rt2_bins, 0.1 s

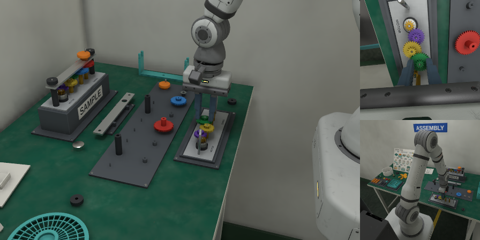R 436 -109 56, -1 0 -100, 100 -5 -1, 23. Base. Camera 307 709 568, 19 -82 -54, -97 -25 3

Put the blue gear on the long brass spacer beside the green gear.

0 128 127 134 128 128 128 201 128 128 128
